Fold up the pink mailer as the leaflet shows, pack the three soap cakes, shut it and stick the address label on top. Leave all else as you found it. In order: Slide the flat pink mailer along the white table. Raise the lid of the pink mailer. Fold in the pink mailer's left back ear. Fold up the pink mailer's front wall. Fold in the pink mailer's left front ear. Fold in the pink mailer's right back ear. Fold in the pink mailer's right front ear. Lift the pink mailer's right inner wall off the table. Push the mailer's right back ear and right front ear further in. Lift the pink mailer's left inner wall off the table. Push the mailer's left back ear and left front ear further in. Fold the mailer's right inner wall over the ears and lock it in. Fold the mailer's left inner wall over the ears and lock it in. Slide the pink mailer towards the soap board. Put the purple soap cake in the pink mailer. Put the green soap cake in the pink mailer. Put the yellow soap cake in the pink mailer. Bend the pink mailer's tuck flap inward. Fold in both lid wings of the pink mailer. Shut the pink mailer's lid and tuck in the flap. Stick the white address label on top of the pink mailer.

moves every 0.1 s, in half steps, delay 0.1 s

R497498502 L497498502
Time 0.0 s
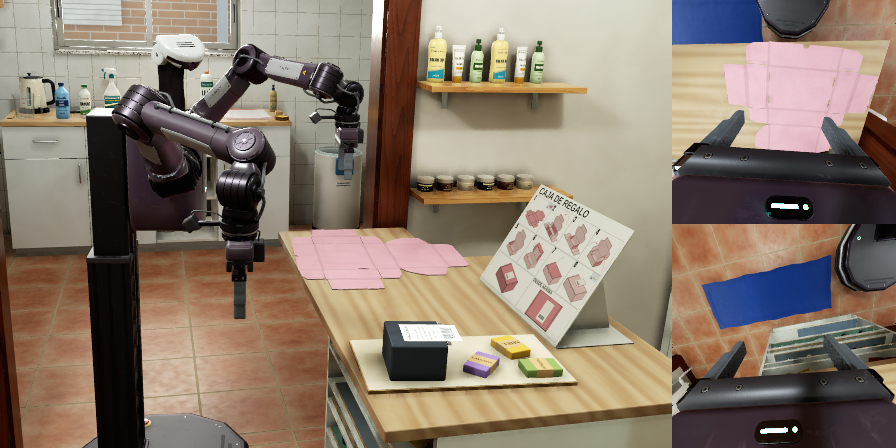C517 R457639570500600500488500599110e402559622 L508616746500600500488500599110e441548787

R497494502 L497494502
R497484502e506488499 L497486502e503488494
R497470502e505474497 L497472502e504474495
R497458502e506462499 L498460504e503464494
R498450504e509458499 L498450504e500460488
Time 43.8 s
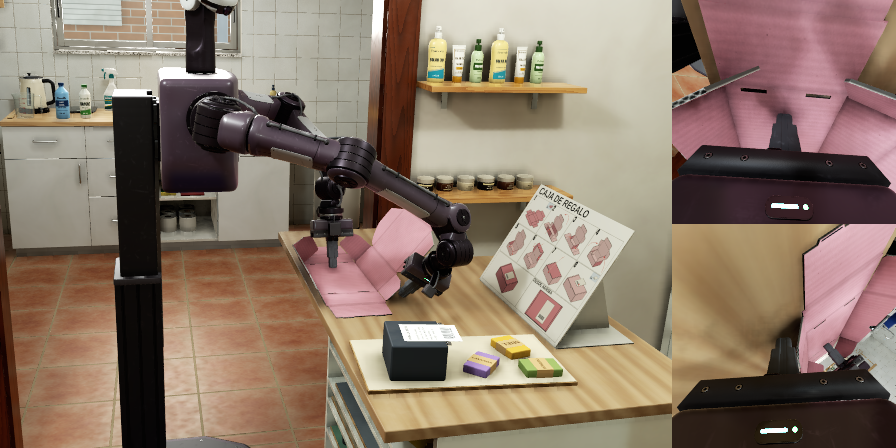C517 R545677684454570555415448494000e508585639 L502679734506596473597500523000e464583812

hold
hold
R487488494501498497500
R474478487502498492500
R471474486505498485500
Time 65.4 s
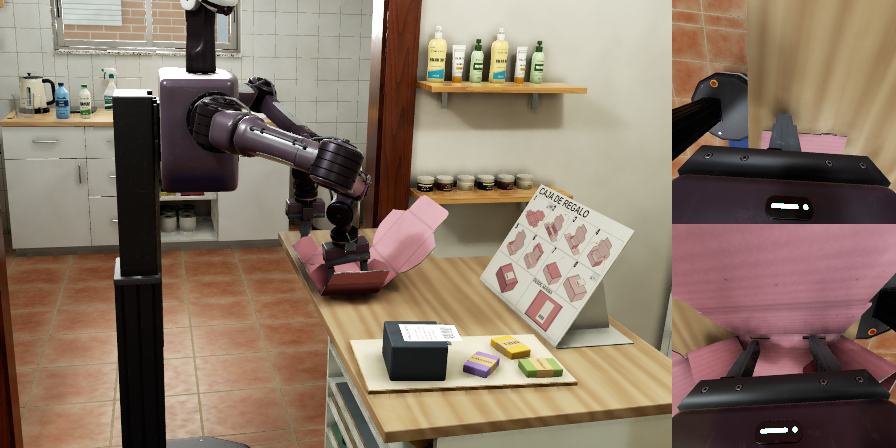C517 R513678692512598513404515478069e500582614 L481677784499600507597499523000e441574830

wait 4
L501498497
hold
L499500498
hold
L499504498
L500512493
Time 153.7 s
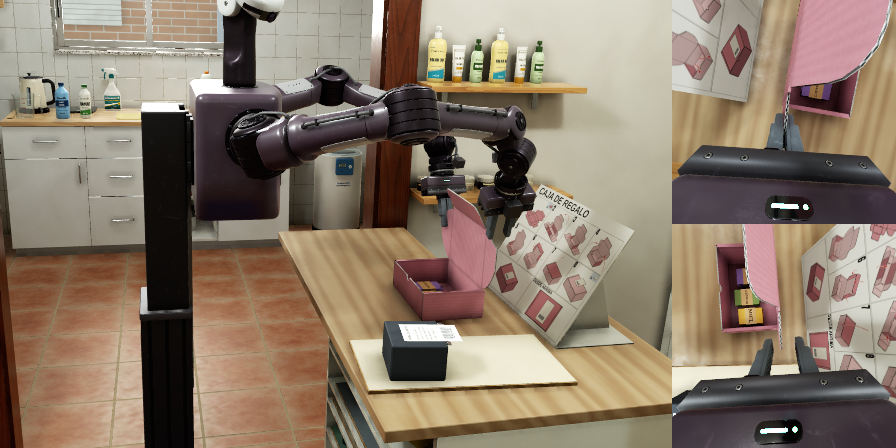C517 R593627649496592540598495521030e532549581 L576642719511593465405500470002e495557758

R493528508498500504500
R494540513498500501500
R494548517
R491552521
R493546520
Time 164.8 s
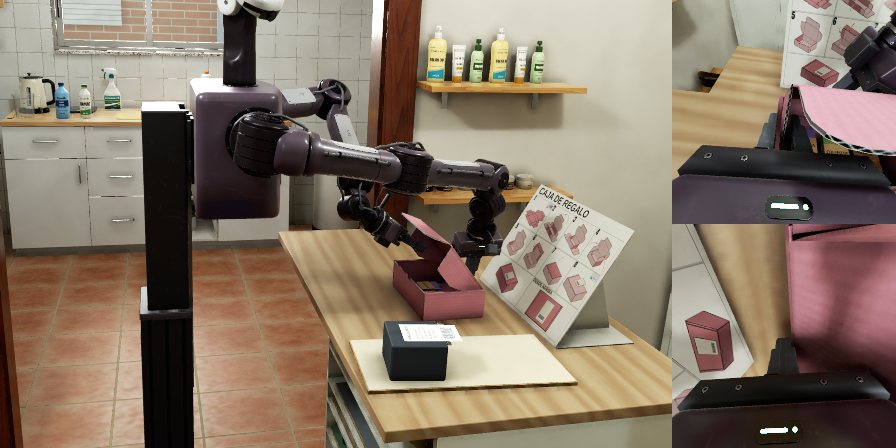C517 R587666689494594533402502478000e535584620 L559654708583552520524499403018e495567759

L454498492496504516500
L444496491492504523500
L442494487487502526500
L447492484481502527500
R496500498501500497500 L456490479477502525497
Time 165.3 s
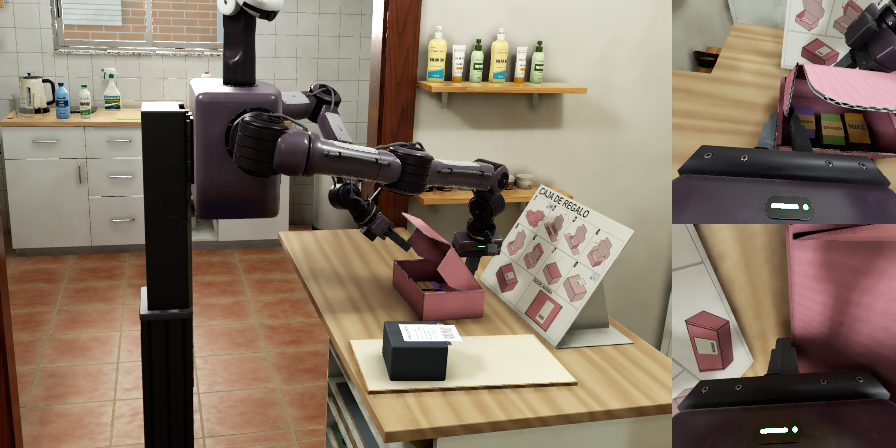C517 R587666689494594533402502478000e535584620 L546653706573568512521494402018e486571768

R496500498504500486500 L463488473475500521500
R496498498506500478500 L469488470474498522500
R497496495504502484500 L471486466474496522500
L476482466474496519497
L481478467476496518500
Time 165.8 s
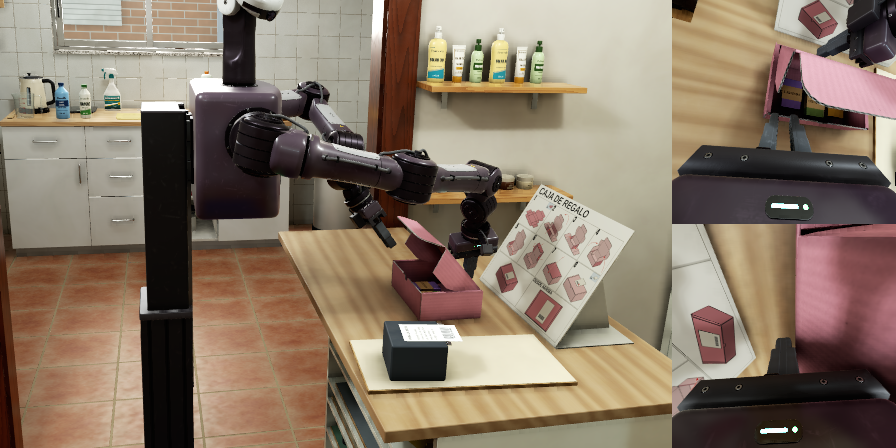C517 R587666689504593536403513478000e536586609 L537650698557582494526476407012e481569773

L486474469477494516500
L493464465478492515500
L500456463480492514496
L509450460477492513500
L516446460477492513500
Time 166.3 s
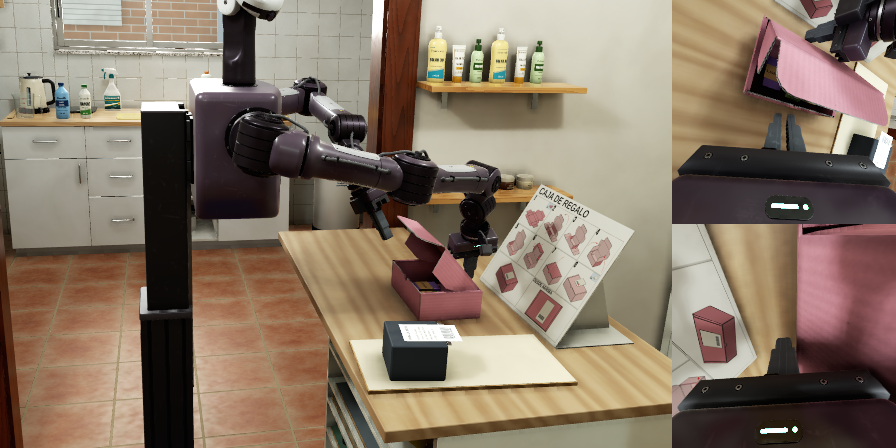C517 R587666689505593536403513478000e536586609 L536641689545587479537461416006e481566772

L521446465479492512500
L522452471478492510500
L524464477480492509500
L527474482483492510494
L527482487483494510500
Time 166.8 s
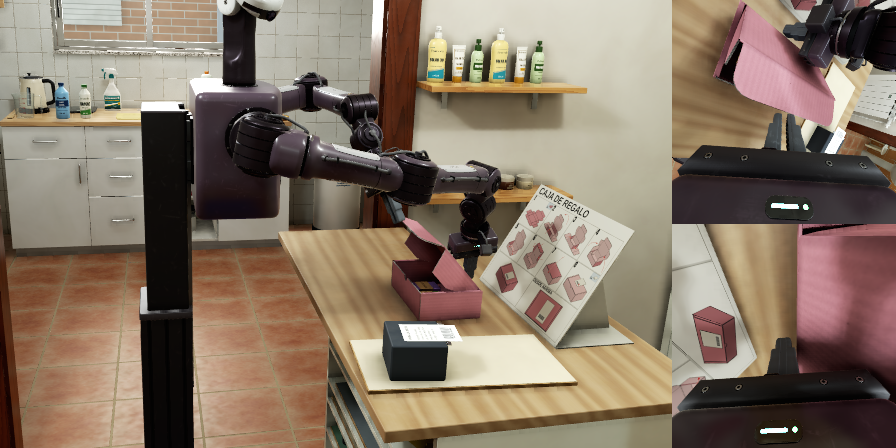C517 R587666689505593535403513479000e536586609 L542629682539586466547450427006e482564771

L527492491484494509500
L531504498487492510500
L531512501489492509500
L517508502493494504500
L503502501
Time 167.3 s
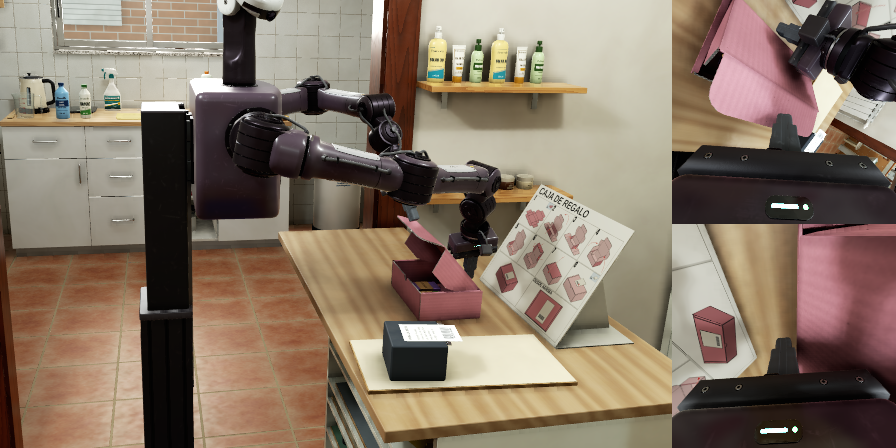C517 R587666689505593536403513478000e536586609 L550628680533584457557446438000e484567770

hold
hold
hold
hold
L500498496
hold
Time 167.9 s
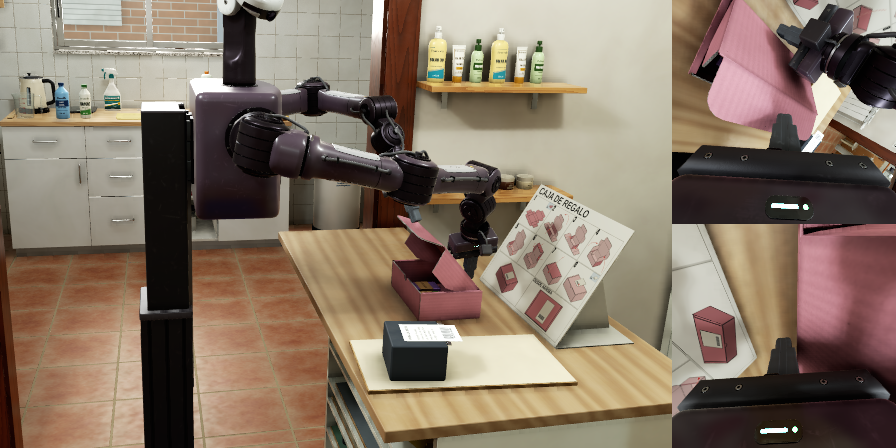C517 R587666689505593536403513479000e536586609 L551629681533584456557445439000e483567770

hold
hold
R492500493500500507500 L498506497500502500500
R486500492498502513500 L498512497
R489500493499502510500 L495512496
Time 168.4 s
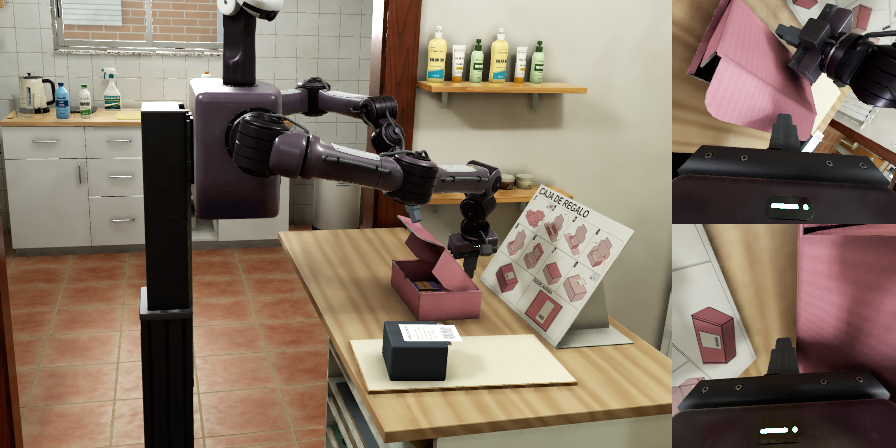C517 R586666689501594535403509479000e536585611 L551629680533584456557445439000e484568770

L492512493
R496498498501502497500 L484516488
R498496497501502495500 L479520487e502506499
R498496497502500492500 L479524484501500497500e505508497
R498498497502500492500 L482526485501500495500e504510500
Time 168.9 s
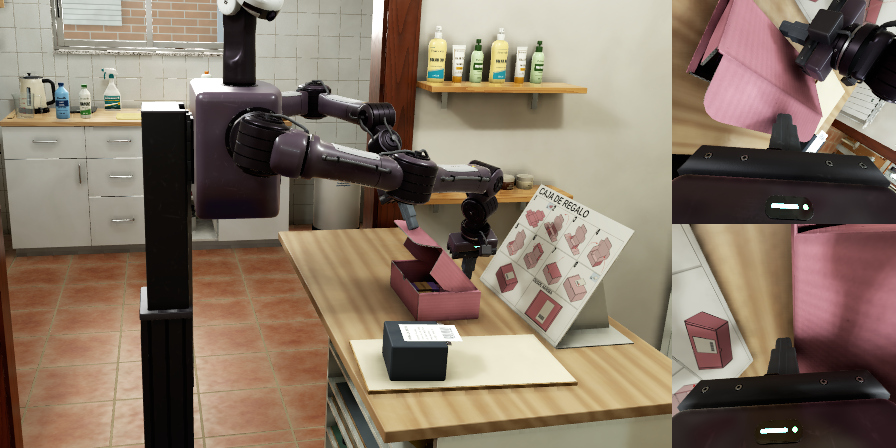C517 R586666688501594535402509480000e536586609 L548634678533583456557445439000e484570770

R498500497501500495500 L484524488
R499498498501500495500 L489520493501498495500
R497498499502500492500 L495522496500498493500
R497498499501500490500 L501524497500498493500
R499498498503500489500 L505528501502496492500
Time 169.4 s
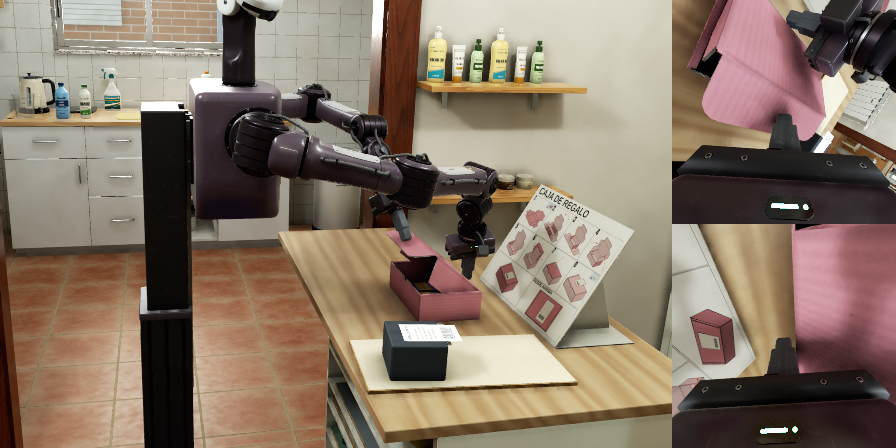C517 R585666688508593536403516480000e536587604 L546640676538582457554443439000e483573771

R501498497503500489500 L508532502503496489500
R499498498503500489500 L510530506503496489500
R497498499501500490500 L510528510501498490500
R496498498501500490500 L508528514502498492500
R495498499502500492500 L510528517504496491500
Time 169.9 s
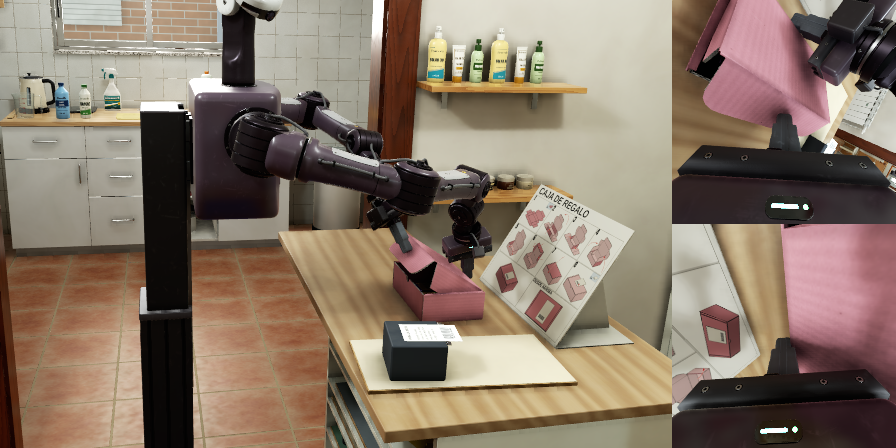C517 R586665688518591538406527481000e536588598 L547648677546579459550439439000e481578772

R493498500501498490500 L513530518505494488500
R493498500502498487500 L515528519504494486500
L513516515
L511504507
L505500501501498497500
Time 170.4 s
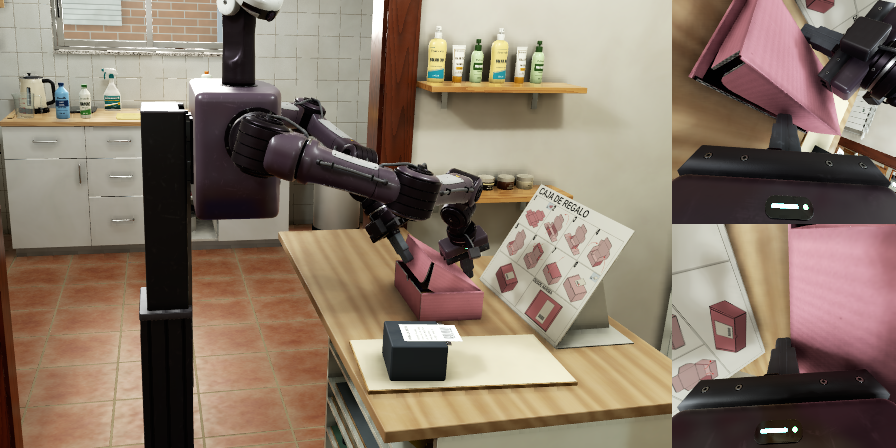C517 R587665688526588540408535481000e536589595 L548654680553576462547436439000e479581773

hold
hold
R499500494500500493500 L506504499500500500500
R501500490504502486500 L507510496499502498500
R502500487504504484500 L505512497501504497500
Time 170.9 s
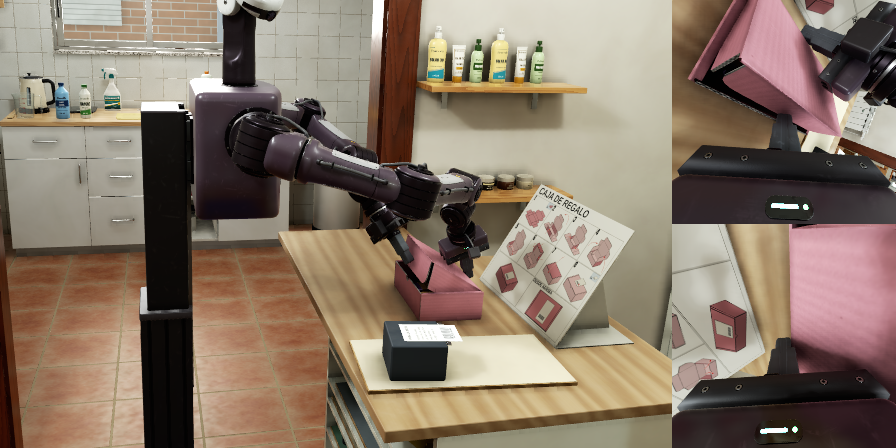C517 R587665688529587540410538482000e535590593 L549655680553576461547436439000e479582772

R501502490503502485500 L503514498
R500502496504500479500 L502518499
R498502497505500476500 L499520498
R495502496503500485500 L500512500
R495504496
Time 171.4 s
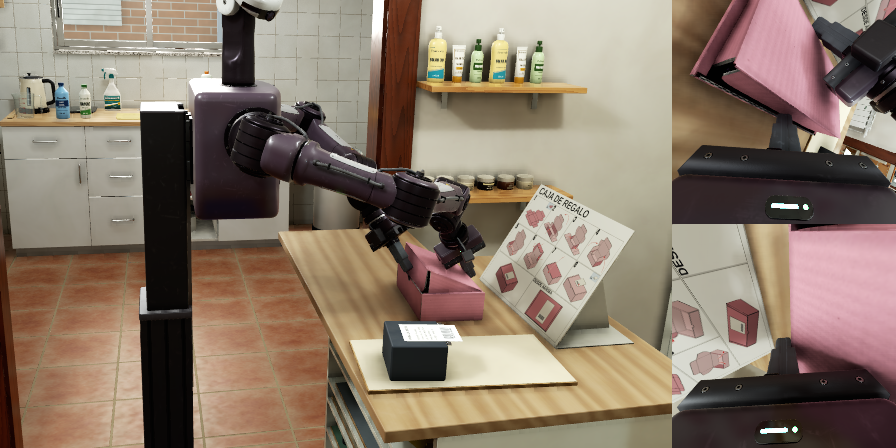C517 R588664687543580542417553485000e534591587 L548660679552576461545436438000e479584772

R496506498501500497500 L505498501
hold
hold
R501504495503502489500
R507500492505504476500 L504496502
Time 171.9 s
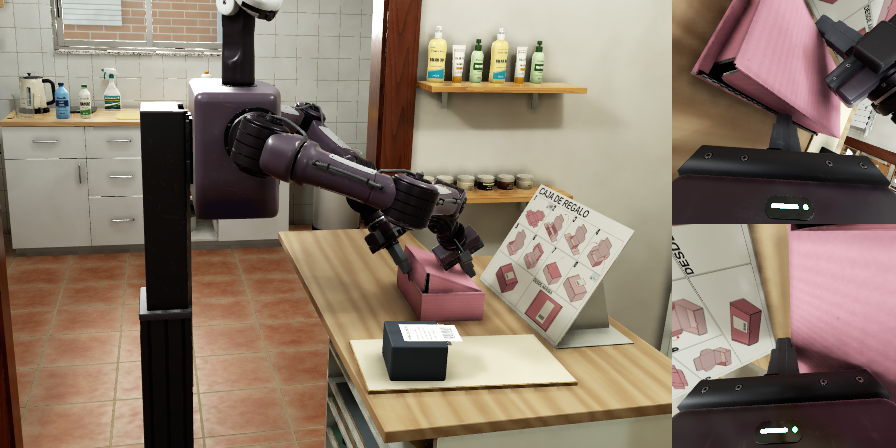C517 R588663687545578543418555485000e534591587 L548660679552576461545436438000e479585772

R506502490505504472500 L495488503
R504504491505502472500 L485482506
R503498494506500471500 L478484506
R502494496506500471500 L478486506500500500500
R498496497504500470500e499500498 L486490504e494490506
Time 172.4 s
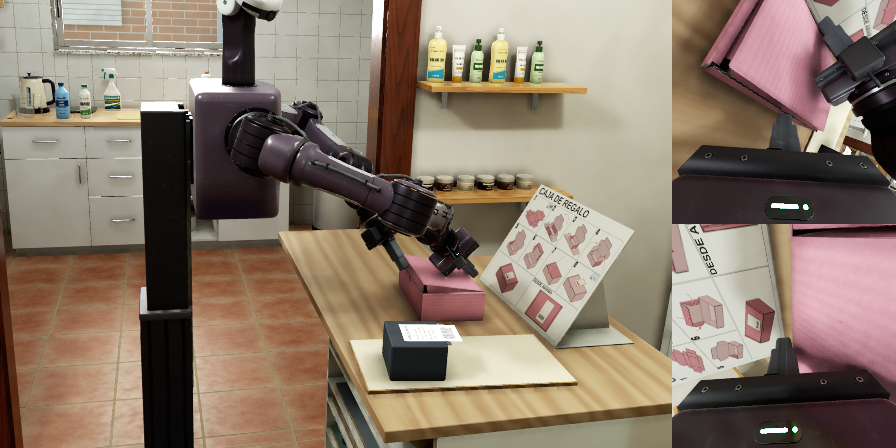C517 R590662686562565544432573489000e532593582 L545658680553575461545436438000e477584774

R498498497505500472500 Le501492502
R498500497503500482500
hold
hold
R506474499 L497480499
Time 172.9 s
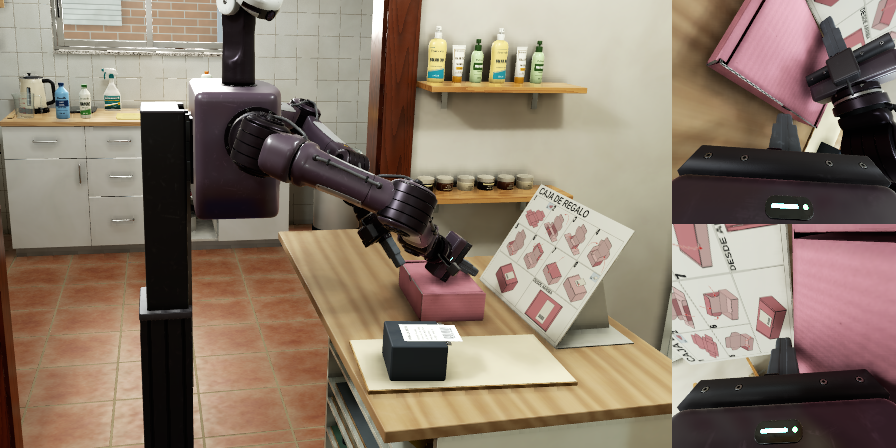C517 R590661686573551545446584492000e532593581 L543657681553575461545436438000e476582775

R513446499 L497462499
R516444500497496499500 L501462502498502501500
R512462500494494501510 L503472505498506501510
R512476500486492504507 L510478510496514500507
R512490497479488508509e512474516 L516486516491520501509
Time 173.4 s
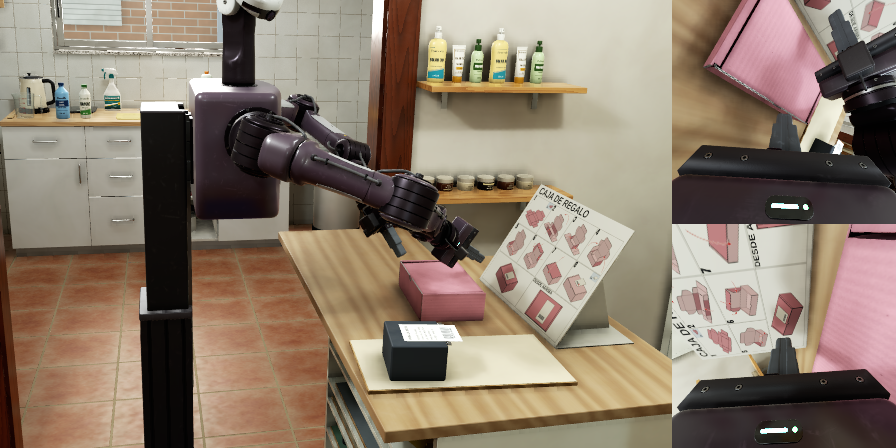C517 R594651686571553545446583487000e533589579 L544649682551575458543435437000e473579777

R510498497475484510500e512474521 L518492520491524501500
R507500496473482509512 L518492520491526501500
R505502493473482509500 L517494513489528502503
R504502491475482510513 L513496511489530502509
R501502490475484510500 L509498508489530502500
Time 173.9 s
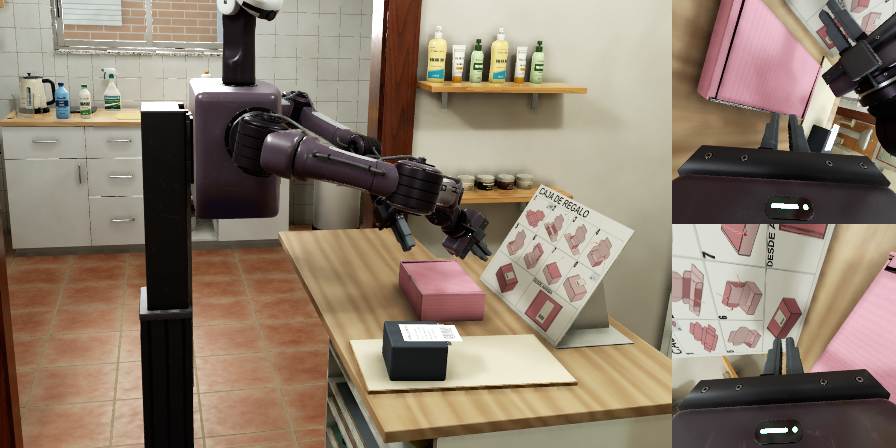C517 R596651685559569541444572459017e535582585 L549648687537571440528430435017e470578778

R502500492477486509504 L507498508489530502504
R501500495476486507500 L505498509488532500500
R502500496476484507503 L503498510488532500503
R501500495474484508500 L502496511489530502500
R499498491474486508503 L501496509490530503503
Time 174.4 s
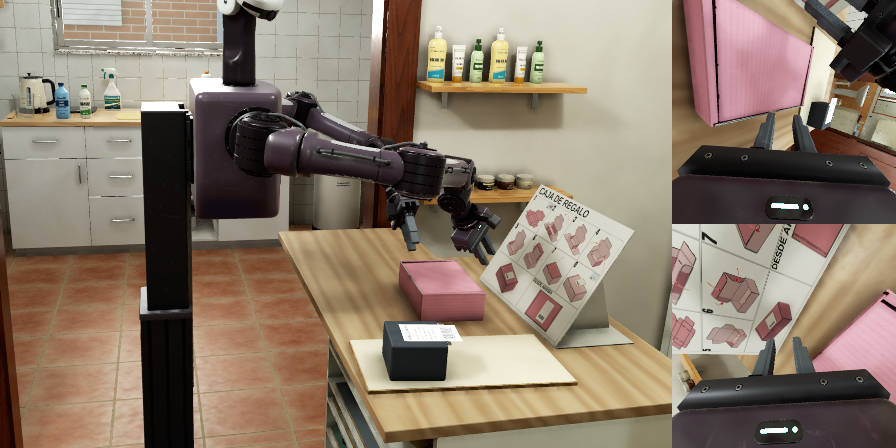C517 R598652683548582531447556436024e538577594 L552647690516564425509423437024e475577775

R497498490476486507500 L502496508489530502500e542488473
R496498489476484507503 L502494508489530502503
R494496485474484508500 L502494508489532502500
R492496486476486507500 L503494505489530502500
R494498490486492504500 L501494502493516500500
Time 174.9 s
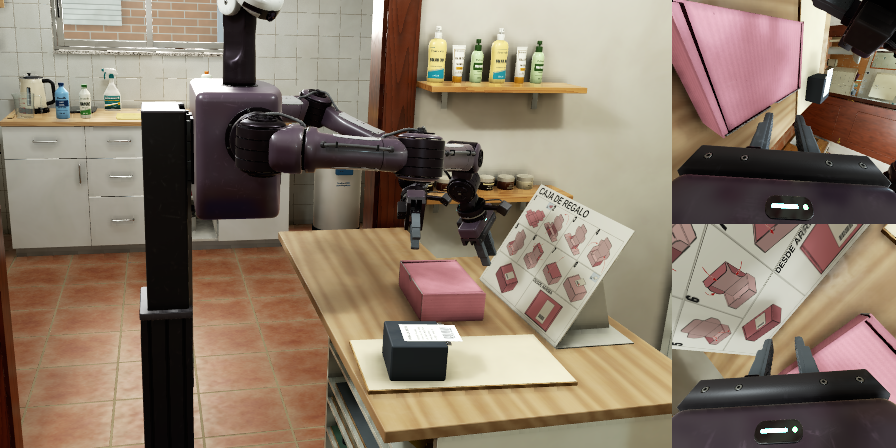C517 R597651681539590518454536419030e538572603 L553646693494556417494417444030e485575770

hold
hold
R495498499500500500500
B500499499
B501496490
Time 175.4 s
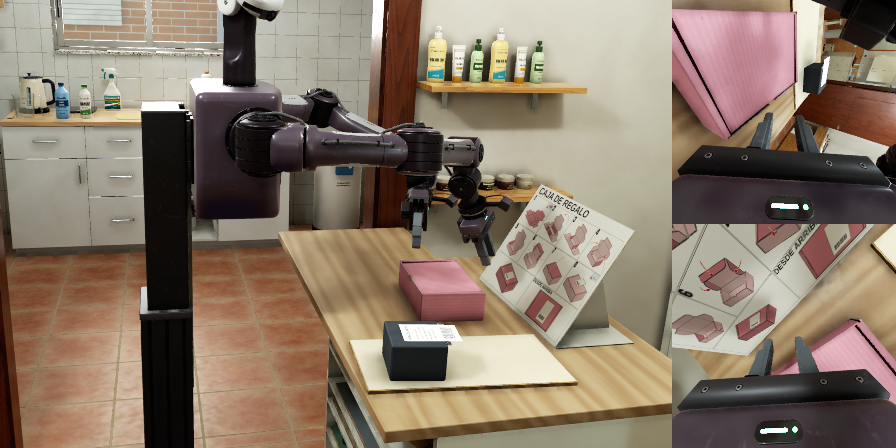C517 R597651680537592514457530415030e538571605 L553646693488553416490415448030e488574767

B501489473
L500500493503502501500 B502481456
L499498487503502501500 B502476445
B502475441
B502477445
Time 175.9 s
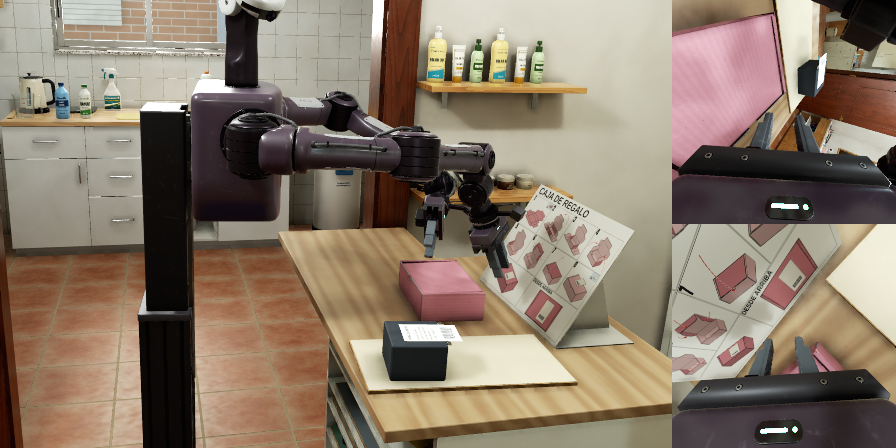C517 R602652647539592508445530422030e531571578 L561646667476554419483416449030e510574746

B502481457
B501489473
B500496488
B501496487
B504489471
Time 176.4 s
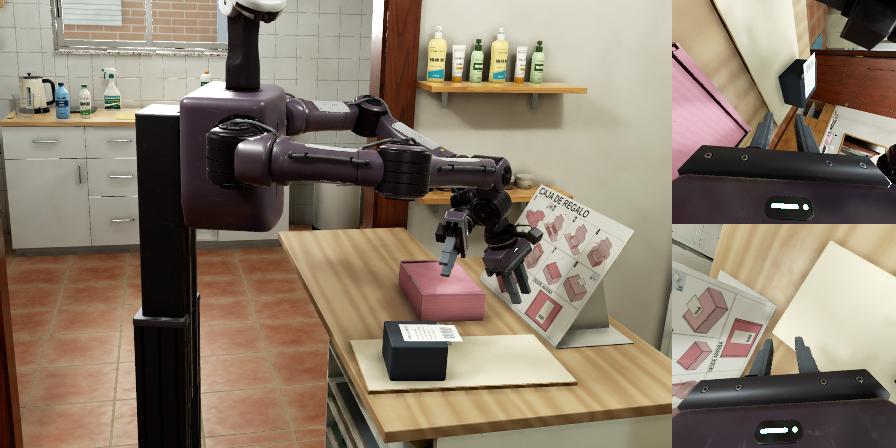C517 R602651620540592504436531429030e526571564 L563646644466554423477416451030e519574733

L499500491 B507482453
R501502478 B509477443
B510476441
B509478447
B506483459
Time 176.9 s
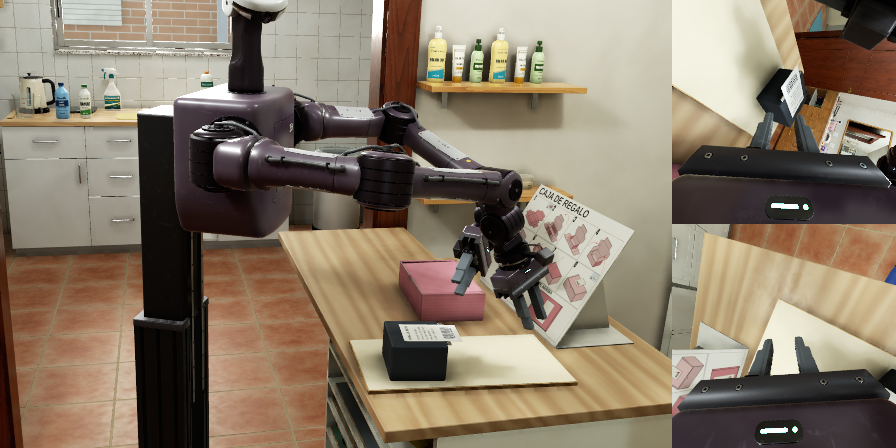C517 R600652576539592496423530443030e512571534 L566646608452554431468416456030e542574701

B503491477
hold
hold
hold
hold
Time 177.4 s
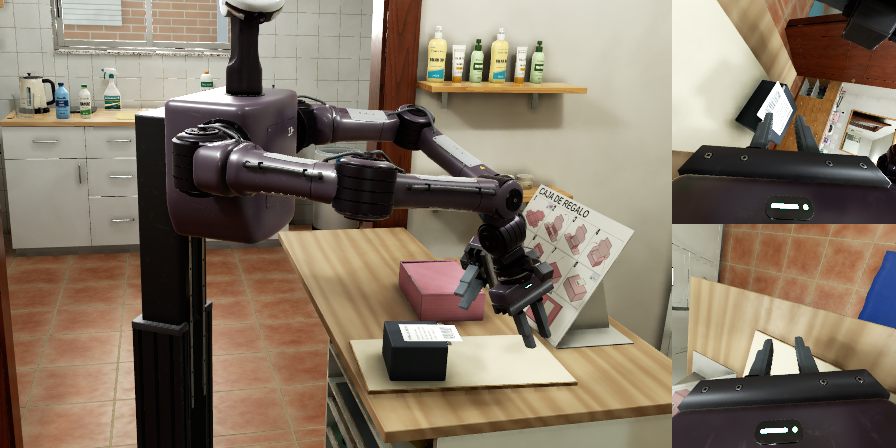C517 R597651567539592494421530447030e509571530 L565646599448554433465416459030e545574695

hold
hold
hold
hold
hold
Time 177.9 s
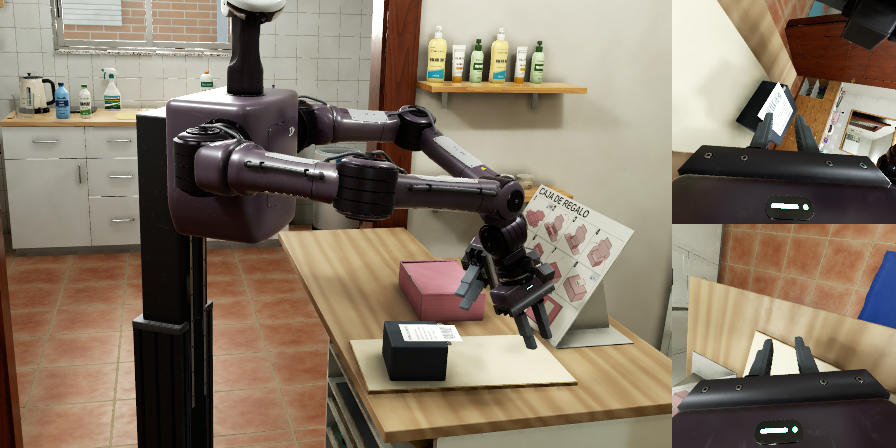C517 R597651565539592494420530448030e509571530 L565646598448554434465416459030e545574695

hold
R493488495500494507500 L508502498490510503500
R486480492496490514500 L519504496481518507500
R486480492496488516500 L517510490479518508500
R486486492496488516500 L512516489481516507500
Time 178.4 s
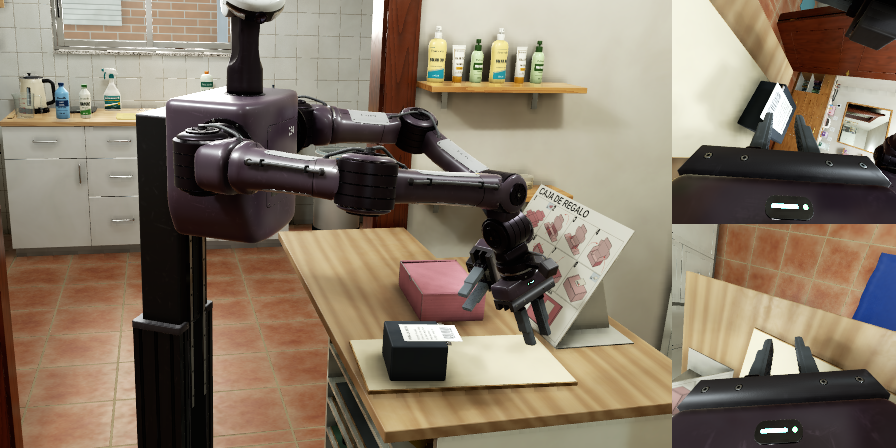C517 R596649565535594494421525444030e509569531 L568646599442547434465412468030e547575689

R487490494498490513500 L500514493483514503500
R491496489499490510500 L492512498487510501500
R499504478494488510500 L492514502488510503500
R505514469492484514500 L498516504487512505500
R510520464490484515500 L504518502487510505500
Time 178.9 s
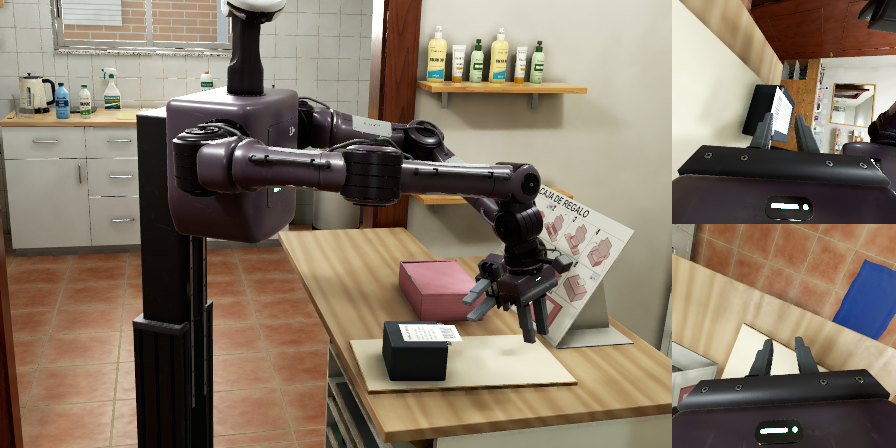C517 R595648561522597493426512433030e513568539 L569651597431533436466407488030e548583675

R510524462488484516500 L505518501487510505500
R510516469491486512500e521522601 L502514503490508503500
R504502486496492505500e510512566 L498506504495504503500
R495492496e503508526
hold
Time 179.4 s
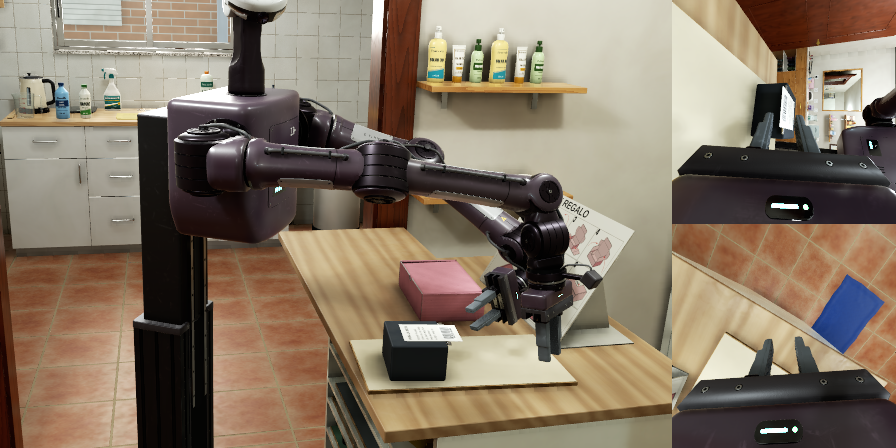C517 R599653554513599489434500425030e516570555 L571655598425525438469405498030e547589668

hold
L496498498
L496498498
L482502485
L464508470501498497500
